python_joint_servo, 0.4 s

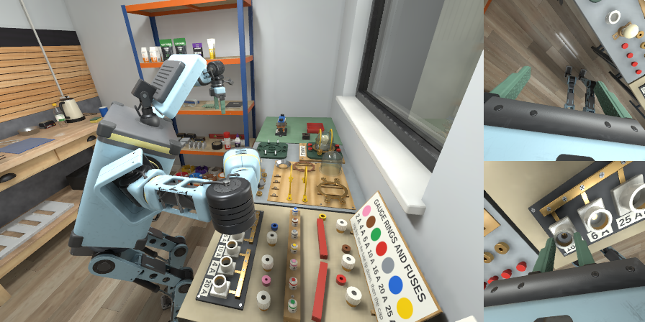R joints 138 58 -109 130 -84 82 -57, 393 -242 912, 0 0 -100, -79 -61 0, 32. L joints 160 47 -102 93 -61 107 -133, 479 282 1157, 0 0 -100, 0 -100 0, 110. Torso joints 376. Base. Camera 164 -874 1461, 30 83 -47, 93 -37 -6
right.servo_j([2.410, 1.007, -1.898, 2.276, -1.468, 1.427, -0.997])
right.gripper.move(0.032)
left.servo_j([2.792, 0.825, -1.782, 1.622, -1.072, 1.861, -2.319])
left.gripper.move(0.110)
torso.move(0.376)
base.move(0.000, 0.000, 0.000)

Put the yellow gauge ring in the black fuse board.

right.servo_j([2.432, 1.014, -1.867, 2.208, -1.420, 1.470, -1.102])
right.gripper.move(0.038)
left.servo_j([2.792, 0.823, -1.782, 1.621, -1.072, 1.861, -2.320])
